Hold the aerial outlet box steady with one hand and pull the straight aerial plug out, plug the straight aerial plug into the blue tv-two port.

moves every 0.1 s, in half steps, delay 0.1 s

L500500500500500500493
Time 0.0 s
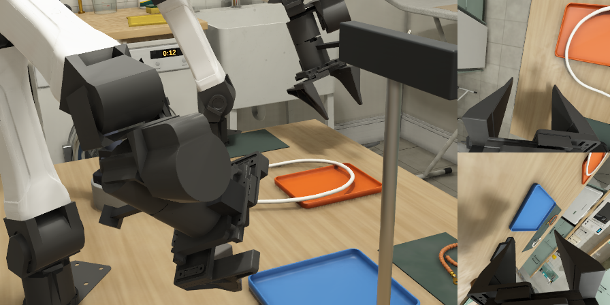C521 R500585396569565533511446583075 L556587535535591477412523458075

R507498508497494500500 L491498493500506500500
R515494520496486499500 L478492480500518500485
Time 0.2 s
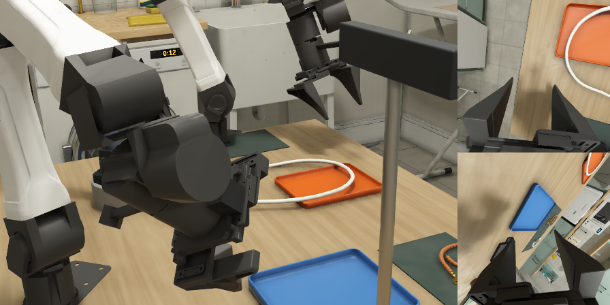C521 R500585396569565533511446583075 L555587535535591477412523458068

R520488539488470499500 L459486462500538500500
R521486557481454498500 L440482440500558500493
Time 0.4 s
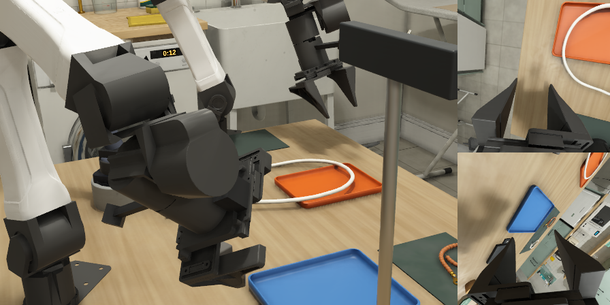C521 R502584399567565536506447584075 L553587534533591476410523464060

R509488579477442497500 L430478427500572497500
R492494593475434496500 L425476418498582496493
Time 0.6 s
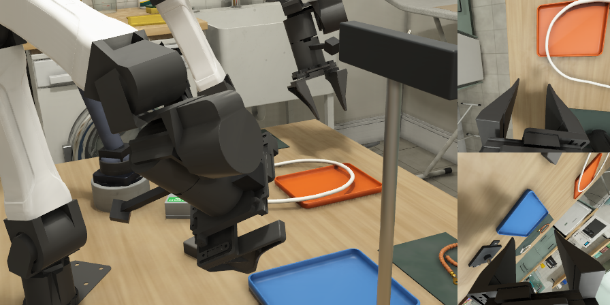C521 R504583405562566542492452587075 L547586528526592470404522482053

R475500600475432493500 L420480414498586496500
R463502601476434489500 L417488414495586496492
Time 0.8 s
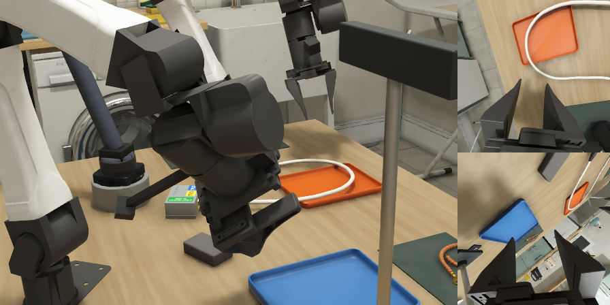C521 R503583414552569550472458587075 L540584520519591464403523508046

R453504601478436485500 L415498417495586496500
R444512603480438487500 L412504418494586498493
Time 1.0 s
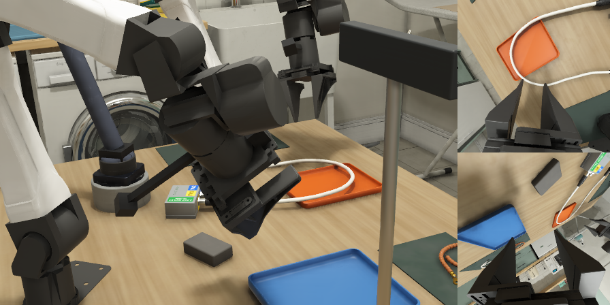C521 R500582424545570555453467581075 L532584513509591459409525534038

R436522597482440488500 L414508422493586499500
R435528592482442488500 L419512425491584498492
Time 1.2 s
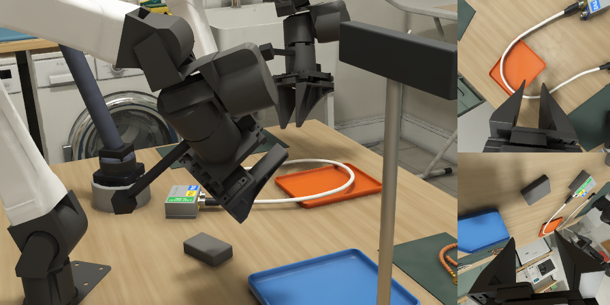C521 R497583432539571558440472575075 L526585507501590457419526552031

R435532589484442485500 L423516426488586496500
R441532588485440480500 L423520426485586496500
